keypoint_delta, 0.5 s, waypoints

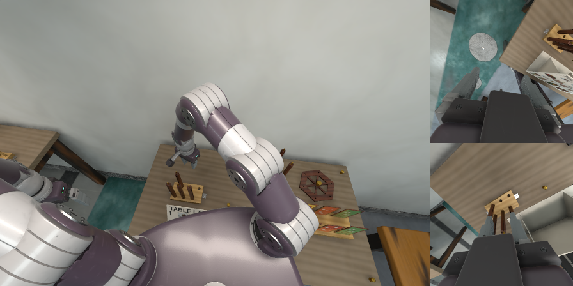R -113 750 398, 0 100 1, 87 0 -49, 38. L -479 616 173, 1 100 -1, 98 -1 21, 94. Base. Camera 1021, 0 83 56, 100 0 0

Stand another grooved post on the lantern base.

R427535483493499489502500510 L500500500 B500500500
